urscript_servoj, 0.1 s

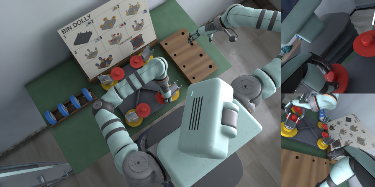R joints 75 114 -77 127 137 -46 -27, 382 -328 187, 0 0 -100, 58 82 0, 81, tips 13 -11 103, 21 89 104, 6 89 105. L joints 72 16 -65 101 142 -120 -42, 275 -45 86, 4 -1 -100, 100 0 4, 30, tips 12 -18 104, 20 -61 105, 5 -60 105. Torso joints 229. Base. Camera 125 196 1089, 22 -15 -96, -57 -82 0
servoj([1.3041, 1.9884, -1.3472, 2.2140, 2.3877, -0.8009, -0.4792]) # right
rq_move(0) # right
set_thumb([0.013, -0.011, 0.103]) # right
set_index([0.021, 0.089, 0.104]) # right
set_middle([0.006, 0.089, 0.105]) # right
servoj([1.2573, 0.2780, -1.1326, 1.7552, 2.4711, -2.0928, -0.7258]) # left
rq_move(160) # left
set_thumb([0.012, -0.018, 0.104]) # left
set_index([0.020, -0.061, 0.105]) # left
set_middle([0.005, -0.060, 0.105]) # left
set_torso([0.229])
set_base([0.000, 0.000, 0.0000])

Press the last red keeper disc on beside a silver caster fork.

rq_move(1) # right
set_index([0.020, 0.088, 0.105]) # right
rq_move(154) # left
set_thumb([0.013, -0.017, 0.104]) # left
set_index([0.020, -0.062, 0.105]) # left
set_middle([0.005, -0.061, 0.105]) # left
set_base([0.000, 0.000, 0.0003])
